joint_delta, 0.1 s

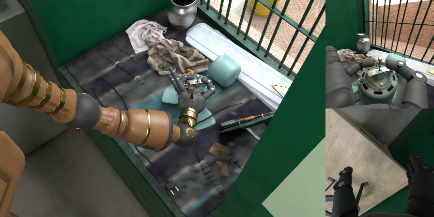R joints 26 0 89 0 -115 -90, 579 -237 276, 0 0 -100, 0 100 0, 126, tips 0 -75 145, 23 74 147, 0 74 147, -23 74 147. L joints 15 14 42 -85 -73 -147, 487 620 167, 13 99 0, 99 -13 0, 23, tips 0 22 129, 23 -98 133, 0 -20 131, -23 -99 133. Torso joints 888. Camera 445 -69 1093, -6 51 -86, 99 11 0

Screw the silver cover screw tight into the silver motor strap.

L480505553517496465499t500500500i500495496m500500500r500498498
